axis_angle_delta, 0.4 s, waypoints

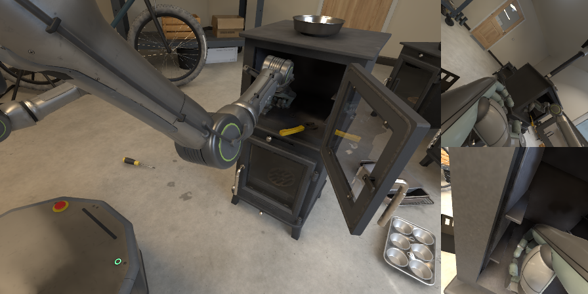R 812 -265 505, 9 21 -97, 100 -2 9, 7, tips 22 37 128, 21 72 130, 8 53 80, -12 49 72, -26 48 65. L 580 72 602, 0 -100 0, -100 0 1, 19, tips 20 -30 128, 20 -82 130, 7 -51 88, -12 -48 78, -26 -47 71. Camera 55 -580 921, 66 46 -59, 59 -81 3

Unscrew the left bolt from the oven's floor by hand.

right position: 0.0 0.0 0.0; gripper: 0.0; thumb: -0.2 1.2 -0.3; index: 0.2 -1.3 -0.4; middle: 0.0 0.0 0.1; ring: 0.0 0.0 0.1; little: 0.0 0.0 0.1
left position: 0.0 0.0 0.0; rotation: 0.58 -0.47 -0.66 0.2; gripper: 2.0; thumb: 0.0 0.0 0.0; index: 0.0 0.0 0.0; middle: 0.0 0.0 -0.1; ring: 0.0 0.0 -0.1; little: 0.0 0.0 -0.1
